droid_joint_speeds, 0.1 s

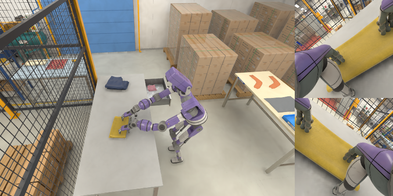R joints 71 9 -47 57 10 -57 45, 681 -80 825, 10 -1 -99, 99 -8 10, 80, tips 15 -1 124, 21 94 125, 4 94 125, -12 95 122. L joints 74 8 -42 46 23 -46 20, 705 88 824, 10 -2 -99, -98 15 -11, 80, tips 15 1 125, 21 -94 126, 4 -95 126, -13 -95 122. Torso joints 457. Base. Camera 565 1112 2262, -8 -73 -68, -99 10 1

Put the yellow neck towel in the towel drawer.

[-0.01, -0.02, 0.00, -0.08, -0.02, 0.07, 0.01, 0.16, 0.000, 0.000, 0.000, 0.000, 0.000, 0.000, 0.000, 0.000, 0.000, 0.000, 0.000, 0.000, -0.01, -0.05, -0.01, -0.10, -0.02, 0.08, 0.00, 0.17, 0.000, 0.000, 0.000, 0.000, 0.000, 0.000, 0.000, 0.000, 0.000, 0.000, 0.000, 0.000, 0.000, 0.000, 0.000, 0.00]
